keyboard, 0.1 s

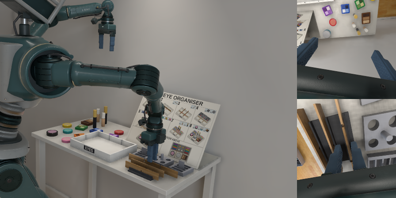R 53 552 1290, 0 100 -1, 62 0 79, 19. L -211 152 1757, 0 100 0, -56 0 83, 110. Base. Camera 604, 2 23 97, 100 -7 0

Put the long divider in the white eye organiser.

R> f7
